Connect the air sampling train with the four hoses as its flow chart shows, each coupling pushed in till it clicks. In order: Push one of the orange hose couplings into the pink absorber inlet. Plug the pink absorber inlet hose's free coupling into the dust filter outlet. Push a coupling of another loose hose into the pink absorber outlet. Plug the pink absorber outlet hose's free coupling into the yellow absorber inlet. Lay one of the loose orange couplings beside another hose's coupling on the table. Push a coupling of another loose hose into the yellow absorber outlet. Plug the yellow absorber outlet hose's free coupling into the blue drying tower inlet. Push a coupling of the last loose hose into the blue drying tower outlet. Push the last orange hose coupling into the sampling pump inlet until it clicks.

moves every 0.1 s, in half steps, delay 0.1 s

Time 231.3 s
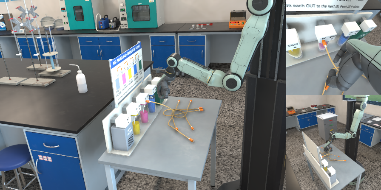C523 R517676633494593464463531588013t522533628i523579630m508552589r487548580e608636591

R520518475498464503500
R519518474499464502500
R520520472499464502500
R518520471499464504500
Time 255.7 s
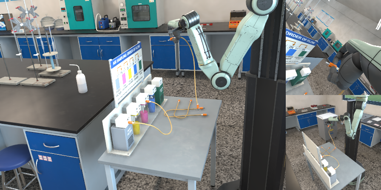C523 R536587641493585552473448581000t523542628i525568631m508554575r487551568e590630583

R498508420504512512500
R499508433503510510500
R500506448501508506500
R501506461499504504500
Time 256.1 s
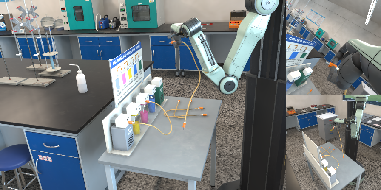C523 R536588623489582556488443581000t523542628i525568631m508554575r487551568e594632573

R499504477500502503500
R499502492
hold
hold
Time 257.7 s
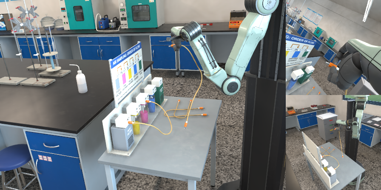C523 R535592619488583555492444583000t523542628i525568631m508554575r487551568e596633572

R481564531485504504500
R478574534482506504500
R476584537478508504500
R477590540474508506500
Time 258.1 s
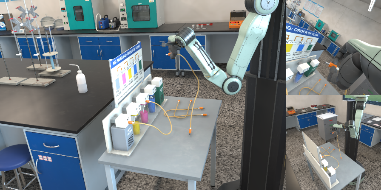C523 R531606625488589545497454589000t523542628i525568631m508554575r487551568e599634577

R478594538473510508500
R478594538473510508500
R479594537471510506500
R482596536471512506500t502520489
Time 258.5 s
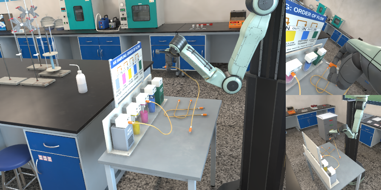C523 R525628633487595527505474596000t523542628i525568631m508554575r487551568e602635582

R482596536470514508500
R480596535469514510500
R480598535469514510500
R480596535469514510500
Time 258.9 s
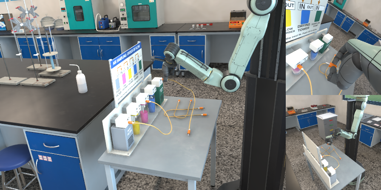C523 R521650640484599505516498599000t523542628i525568631m508554575r487551568e603635587

R478596534469516510500
R474594533470516508500
R467584533474514509500
R462570529479512509500
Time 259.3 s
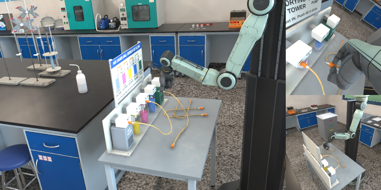C523 R515672646478596483527523593000t523542628i525568631m508554575r487551568e600634593

R459548527487508505500
R457530523495504504500
R461514517
R470506511
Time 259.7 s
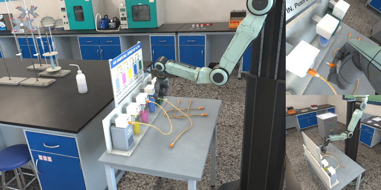C523 R506684652473593474532535588000t523542628i525568631m508554575r487551568e592629599

R482500504
hold
hold
hold
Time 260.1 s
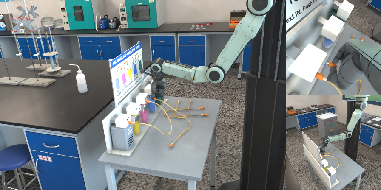C523 R502684653472593474532534588000t523542628i525568631m508554575r487551568e589628601

hold
hold
R495500504498502499500
R492500504500504497500
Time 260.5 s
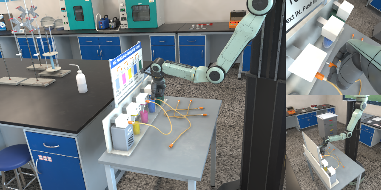C523 R502684653472593474532534588000t523542628i525568631m508554575r487551568e589628601

R490498503
R490500503500502500500i505478483
R489498505
R489500505
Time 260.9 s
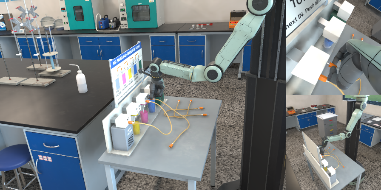C523 R500684654472593475534534587000t523542628i525568631m508554575r487551568e586626602

hold
hold
hold
hold
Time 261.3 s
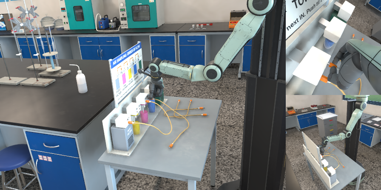C523 R499684654472593475534534587000t522542628i525568631m508554575r487551568e585625602

R490498503
R486498502498500499500
R480498503494500501500
R479498505489500505500
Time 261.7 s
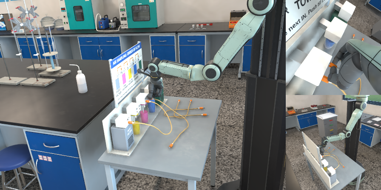C523 R498684655473593474535535587000t522543628i524568631m508554575r487551568e584624603

R477498505484500508500
R475498504481498509500
R477498505481498509500t505521488i505479486
R483498503483498507500
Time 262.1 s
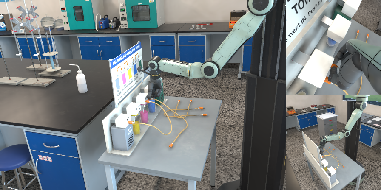C523 R496684655468587463533547582000t521543628i524568631m508554575r487551568e583622607

R489498502489498505500
R496498502
R500498500
R503500500
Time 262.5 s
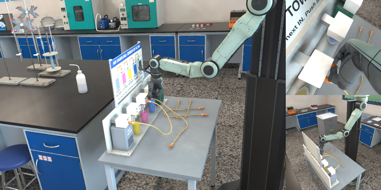C523 R496684655466584457532553579000t521543628i524568631m508554575r487551568e583622609

hold
hold
Rt503516491i504483490
R500498500t501506497i501494497
Rt500499500i500500501
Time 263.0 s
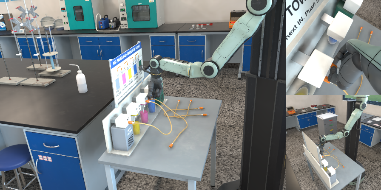C523 R497684655466584457531553579000t522542628i524568631m508554575r487551568e584622609

Ri500501500
Rt500499500
R500502500i500501499
Rt500497499i500503499
R500500500t500493501i499508499m500499504r500499503
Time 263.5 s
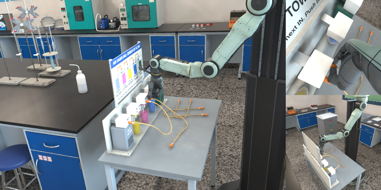C523 R497684655466584457531553579003t521540628i524571631m508554575r487551568e584622609

Rt501490502i499509500m500498508r500498507
Rt501495500i499505500m500498509r500497508
Rt501500499m500500508r500499507
R505490503t500502500m500500506r500499505
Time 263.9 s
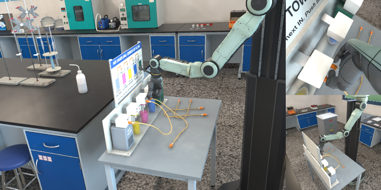C523 R497684655466584457531553579015t522532629i523579630m508552584r487549575e584622609

R515474513r500500503
R529460511503498500500
R542450500506492499500
R550452481510482500500m500500501
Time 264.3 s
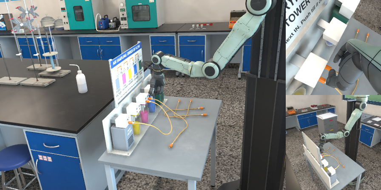C523 R501678657467584458530552580013t522533629i523579630m508552589r487548579e586624609

R554464462516474502500
R547482448518470503500
R537500438516470502500
R525514434516468502500
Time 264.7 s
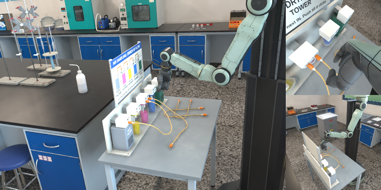C523 R512671649473589463513542590013t522534629i523579630m508552590r487548579e597631601

R516522433517468504500
R510528434515468506500
R509530433515468506500
R507530431515468506500
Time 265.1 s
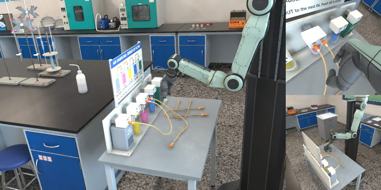C523 R516676634479592469489530595013t522534629i523579630m508552590r487548579e610637590

R506532433514468505500
R506532436514470505500
R509534435514470508500
R509534435514468508500
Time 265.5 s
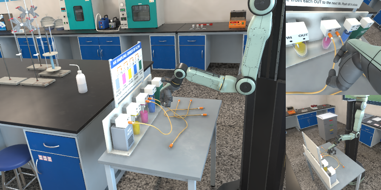C523 R518684620482595475465518592013t522534629i523579630m508552590r487548579e622639583

R508534437513468506500
R510536438511468508500
R511540439511468508500
R513542440511468508500
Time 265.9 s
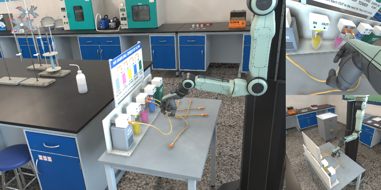C523 R520692606483597481442506582013t522534629i523579630m508552590r487548579e634640579

R514544439511468508500
R516548440511468508500
R514552442512468511500
R514556446510470510500
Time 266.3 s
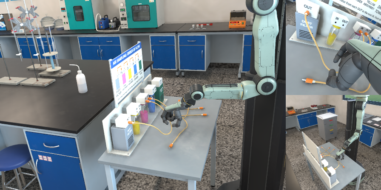C523 R523702593481597486424494565013t522534629i523579630m508552590r487548579e644639578

R512560452507474507500
R507556466505482506500
R506550485502490504500
R503536495
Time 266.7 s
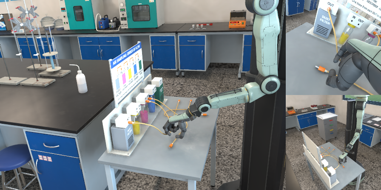C523 R525714584478597489415486550013t522534629i523579630m508552590r487548579e648639579

R501516498
R500502500500500500500
hold
R500500500
R487508494500504500500
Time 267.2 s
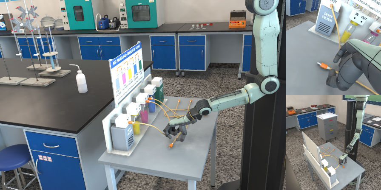C523 R526717584478597489414486549013t522534629i523579630m508552590r487548579e648639579

R461520482501510498500
R457526482502510497500
R477526491
R497522498t500501499i500499500
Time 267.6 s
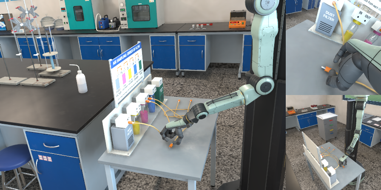C523 R520721581478597491417487554013t522534629i523579630m508552590r487548579e639640580

R503514500t500504498i500496499m500500498r500500499
R502506501t500501500i500499500m500501500r500500501
Rt500504499i500497499m500500498r500500499
Rt500499501i500501501m500500501r500500501
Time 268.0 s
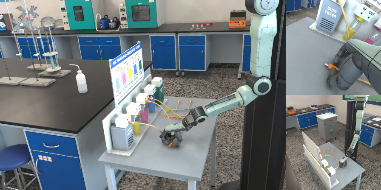C523 R519725581479597491417487554010t522536628i523577630m508552589r487548579e637640580

hold
Rt500501501i500498501
Rt500504500i500495500
Ri501495500
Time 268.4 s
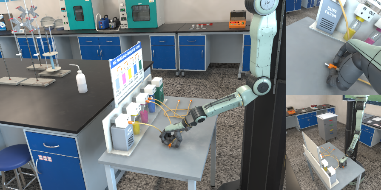C523 R519725581479597491417487554009t522536629i523577631m508552589r487548580e637640580

Rt500503500i501495500
Ri501495500
Ri500495500
Rt500502498i500496498r500500499
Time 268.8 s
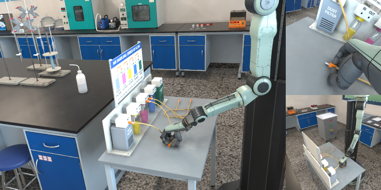C523 R519725581479597491417487554002t522540629i525570631m508552589r487548580e637640580

Rt501511494i502489493m500500497r500500497
Rt503520489i504482488m500499496r500500496
Rt503521488i504481487m500500496r500500496
Rt503523488i505478486m500500496r500500497
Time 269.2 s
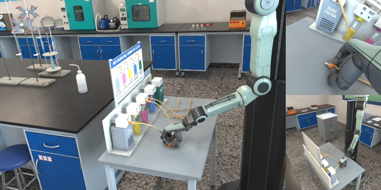C523 R519725581479597491417487554000t523541628i524568630m508552587r487549577e637640580

R500500500t502522488m500500496r500500497
Rm500500496r500500497
Rm500500496r500501497
Rm500500496r500501497
